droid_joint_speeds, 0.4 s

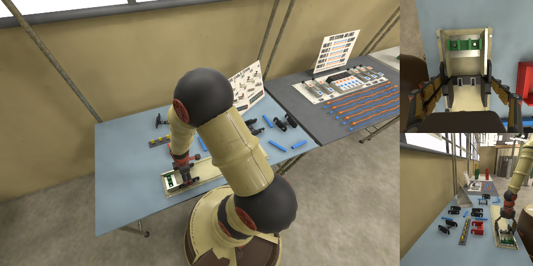R joints -3 -2 48 119 -1 15 -72, 359 17 865, 0 0 -100, 97 -25 0, 109. Torso joints 249. Base. Camera 35 149 1732, 48 -35 -81, -59 -81 0

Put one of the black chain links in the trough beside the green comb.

[0.00, 0.04, 0.03, -0.02, 0.00, -0.05, 0.00, 0.24, 0.000, 0.000, 0.000, 0.000]
